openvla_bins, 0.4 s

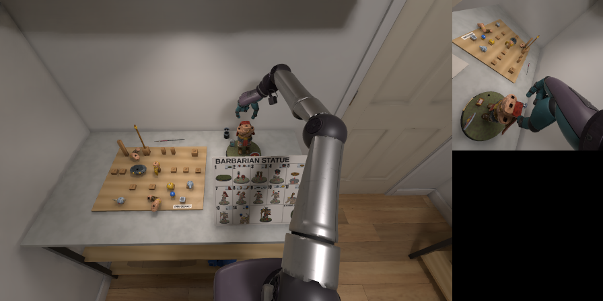R 90 -155 912, 1 58 81, -100 -6 5, 31, tips 15 15 124, 15 78 126, 6 44 74, -10 40 66, -21 39 59. Base. Camera 828, 0 -66 -75

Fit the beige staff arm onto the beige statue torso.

114 137 122 109 158 175 83 128 128 128 128 128 128 128 128 128 128 128 128 128 128 128 128 128 128
